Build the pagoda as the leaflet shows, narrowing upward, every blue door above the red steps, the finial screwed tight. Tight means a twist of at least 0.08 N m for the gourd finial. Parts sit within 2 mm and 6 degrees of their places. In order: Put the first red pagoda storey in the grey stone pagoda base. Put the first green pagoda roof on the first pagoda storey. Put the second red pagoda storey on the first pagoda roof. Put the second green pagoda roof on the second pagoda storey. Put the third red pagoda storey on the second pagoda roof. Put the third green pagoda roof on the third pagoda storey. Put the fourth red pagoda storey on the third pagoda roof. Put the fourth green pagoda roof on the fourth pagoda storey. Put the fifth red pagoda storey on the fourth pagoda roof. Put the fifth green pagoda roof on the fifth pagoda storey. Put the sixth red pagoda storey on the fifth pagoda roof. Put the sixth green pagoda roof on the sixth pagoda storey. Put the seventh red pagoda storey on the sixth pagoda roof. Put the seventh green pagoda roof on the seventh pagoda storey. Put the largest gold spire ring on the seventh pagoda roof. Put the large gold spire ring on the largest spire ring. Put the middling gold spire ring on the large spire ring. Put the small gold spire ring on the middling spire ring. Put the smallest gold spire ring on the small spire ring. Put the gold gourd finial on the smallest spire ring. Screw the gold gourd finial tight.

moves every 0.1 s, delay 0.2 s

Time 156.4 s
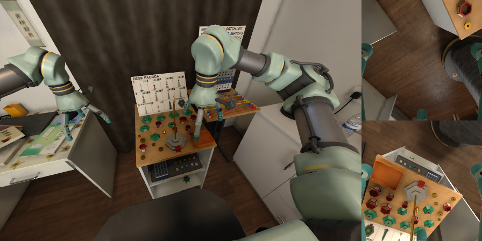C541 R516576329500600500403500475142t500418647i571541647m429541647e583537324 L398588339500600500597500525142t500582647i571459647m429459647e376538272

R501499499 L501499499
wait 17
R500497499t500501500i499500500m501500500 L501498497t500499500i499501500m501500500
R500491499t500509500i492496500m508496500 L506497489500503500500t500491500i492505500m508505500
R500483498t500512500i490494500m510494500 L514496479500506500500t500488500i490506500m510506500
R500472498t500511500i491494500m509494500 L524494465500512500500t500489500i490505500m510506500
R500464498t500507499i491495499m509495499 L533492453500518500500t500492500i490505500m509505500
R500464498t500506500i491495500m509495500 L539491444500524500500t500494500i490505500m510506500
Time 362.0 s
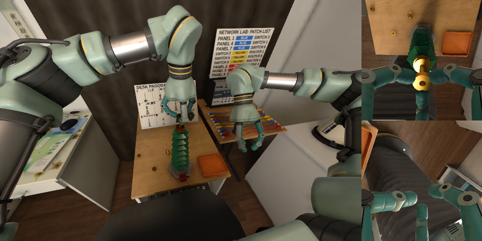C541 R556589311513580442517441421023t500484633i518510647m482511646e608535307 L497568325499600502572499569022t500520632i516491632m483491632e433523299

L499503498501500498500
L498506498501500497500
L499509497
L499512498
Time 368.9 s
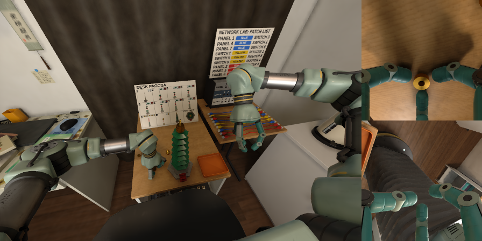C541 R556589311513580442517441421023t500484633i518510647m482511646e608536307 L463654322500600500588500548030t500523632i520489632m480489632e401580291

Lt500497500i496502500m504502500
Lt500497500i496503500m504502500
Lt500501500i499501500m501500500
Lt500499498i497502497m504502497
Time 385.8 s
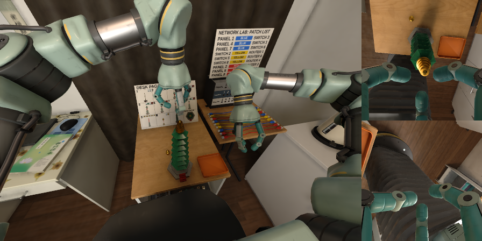C541 R556589311513580442517441421023t500484633i518510647m482511646e607536308 L492559331503600503564496577035t500526632i521488632m478487632e430519297

L472537529499463501500
L482551519499463501500
L490559509499464501500
L494563504500465501500
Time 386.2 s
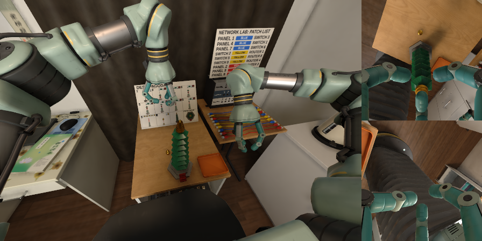C541 R556589311513580442517440421023t500484633i518510647m482511646e608536307 L481565343501600502528498596035t500526632i521488632m478487632e428521297

L496566501500468500500
L498569500500472500500
L498572500500482500500e495559506
L499575499500491500500
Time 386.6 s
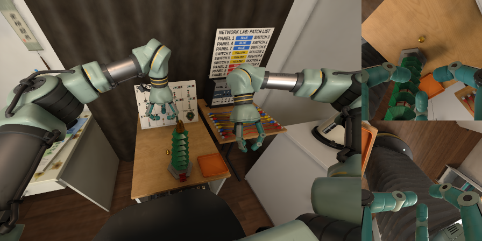C541 R556589311513580442517441421023t500484633i518510647m482511646e608536307 L479587345500600501488499599035t500526632i521488632m478487632e424537301

L499576498
L500575498
L500572498
L500567498
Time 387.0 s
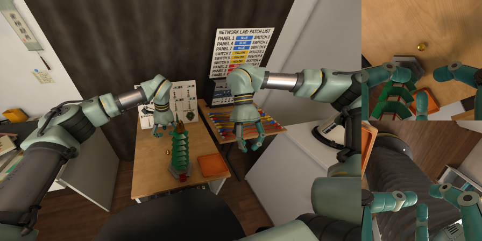C541 R556589311513580442517441421023t500484633i518510647m482511646e608536307 L479616346500600500477500597035t500526632i521488632m478487632e422561303

L499555498
L499542498
L499524499
hold
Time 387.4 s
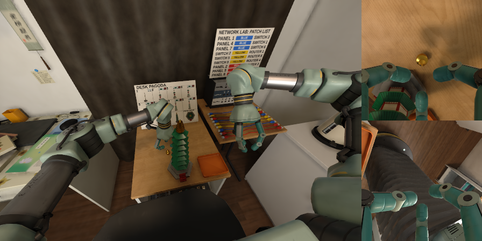C541 R556589311513580442517441421023t500484633i518510647m482511646e608536307 L479637345500600500477500597035t500526632i521488632m478487632e424574301

hold
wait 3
L499503499
L499508499
L500516499499499500500
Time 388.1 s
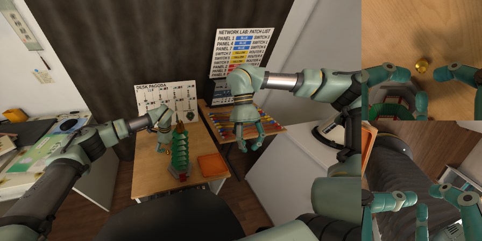C541 R556589311513580442517441421023t500484633i518510647m482511646e608536307 L479640346500600501477499597035t500526632i521488632m478487632e424576301

L500521499
L500523498
L499521499
L499517498e505516496
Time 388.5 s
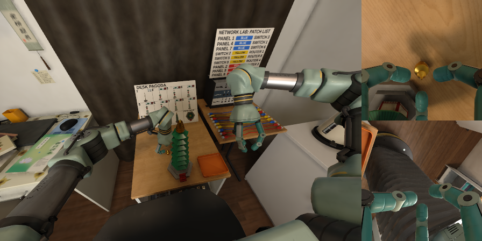C541 R556589311513580442517441421023t500484633i518510647m482511646e608536307 L479645346500600500476500597035t500526632i521488632m478487632e425580300

L499512498
L499507498
L500502499
hold
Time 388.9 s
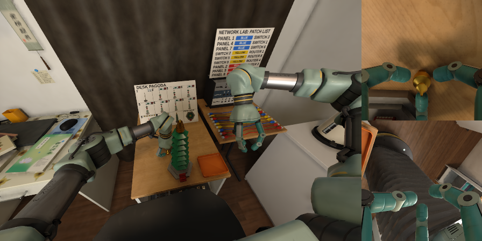C541 R556589311513580442517440421023t500484633i518510647m482511646e608536307 L479651346500600499476500597035t500526632i521488632m478487632e426584299

hold
hold
Lt500495500i497502500m503502500
Lt500494500i496502500m504502500
Lt500495500m504502500
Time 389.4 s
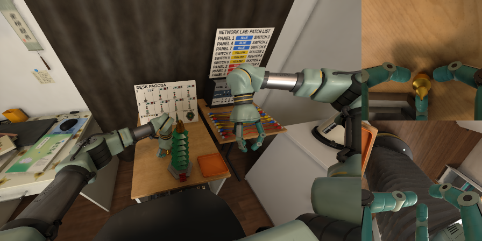C541 R556589311513580442517441421023t500484633i518510647m482511646e608536307 L479652346500600500476500597034t500525632i521488632m478487632e427584299

Lt500496500i496502500m504502500
Li496502500m504502500
Lt500502500i496502500m504502500
Lt500501500i500501500m501500500
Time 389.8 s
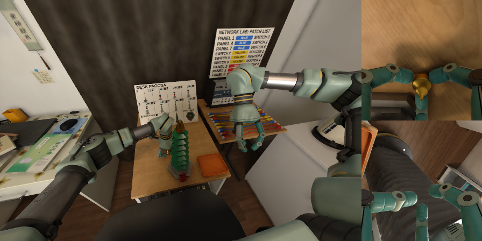C541 R556589311513580442517440421023t500484633i518510647m482511646e608536307 L479652346500600500476500597023t500519633i517490632m483490632e427584299

Lt500498499i497502498m503502498
Lt500495498i494503496m506503496
Lt500495497i493504495m507504495
hold
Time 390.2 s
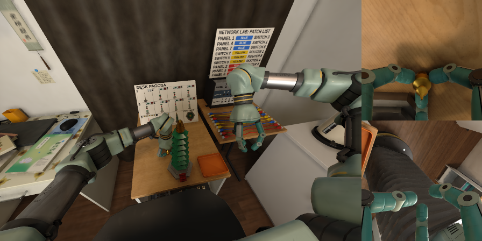C541 R556589311513580442517441421023t500484633i518510647m482511646e608536307 L479652346500600500476500597021t500519632i516491632m484491632e426584299

hold
L499495498i494503497
L499489498m506503497
L499476498
L500463498
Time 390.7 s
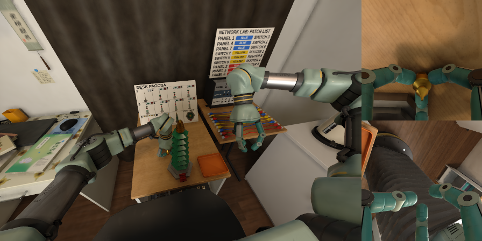C541 R556589311513580442517440421023t500484633i518510647m482511646e608536307 L479652346500600500476500597020t500518632i516491632m484491632e426584299

L501447497
L502435496500497499500
L503428495500488500500
L504428494500478500500
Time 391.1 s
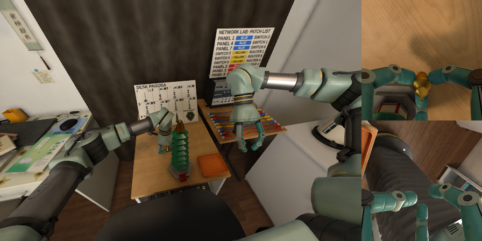C541 R556589311513580442517440421023t500484633i518510647m482511646e608536307 L479639345500600500476500597020t500518632i516491632m484491632e424574301

L505432494500469500500
L504436493500464500500
L504440493500460500500e507471503
L504442493500459500500e509473503
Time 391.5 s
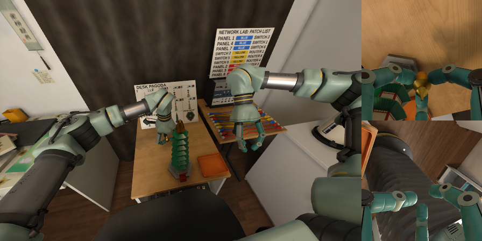C541 R556589311513580442517440421023t500484633i518510647m482511646e608536307 L481615344500600500452500588020t500518632i516491632m484491632e423561303

L504444494500458500500e510472502
L504445494500458500500e508466500
L504446493500457500500e509464499
L506446491500457500500e511461498
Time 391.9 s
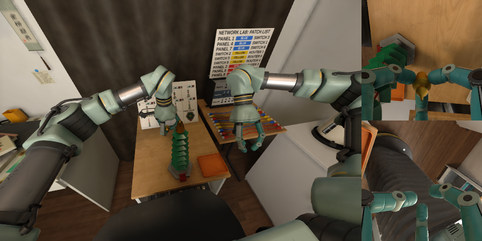C541 R556589311513580442517440421023t500484633i518510647m482511646e608536307 L482597342500600501417500555020t500518632i516491632m484491632e425552303

L507445490500457500500e512460496
L509445488500458500500e512459494
L512445484500459500500e515459493
L517449478500461500500e517463493
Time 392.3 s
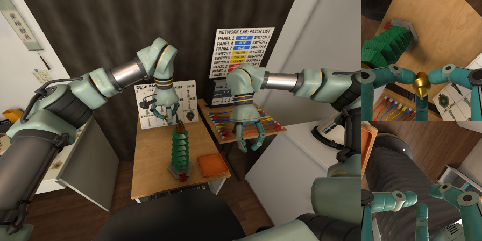C541 R556589311513580442517440421023t500484633i518510647m482511646e608536307 L484580340500600501401500514020t500518632i516491632m484491632e427541303

L524463470500465500500e518474495
L529481464500470500500e517488498
L526500468500480500500
L518510477
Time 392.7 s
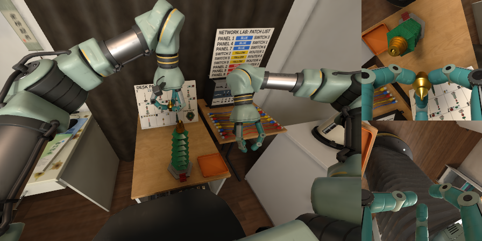C541 R556589311513580442517441421023t500484633i518510647m482511646e608536307 L491563333499600500407500464020t500518632i516491632m484491632e433527300

L508511488
L503506494
hold
hold
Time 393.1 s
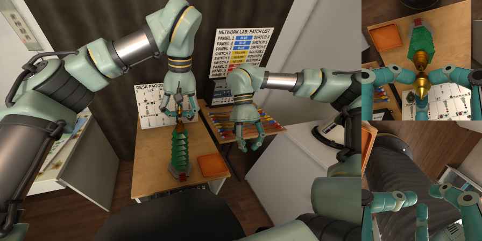C541 R556589311513580442517440421023t500484633i518510647m482511646e607536308 L497565325499600500412499452020t500518632i516491632m485491632e435530301

hold
L499499498
L498500499
L498501499
L498502499500500499500
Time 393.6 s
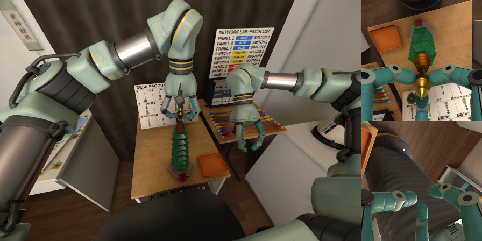C541 R556589311513580442517441421023t500484633i518510647m482511646e607536307 L497566325499600500412500452020t500518632i516491632m485491632e435530301

L499503498
L499503498
L499503498
L499503498
